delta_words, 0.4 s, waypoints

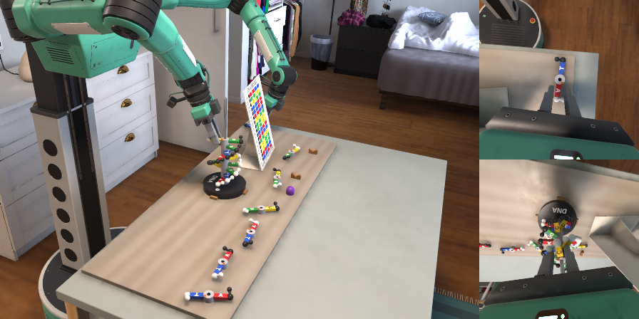R -53 586 1212, 37 93 -4, 11 0 99, 21. L 112 706 1640, -32 93 18, 51 0 86, 21. Base. Camera 770, 1 48 88, 100 -3 0

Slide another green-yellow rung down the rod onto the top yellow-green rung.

R left 1 up 8 L right 0 B500500500
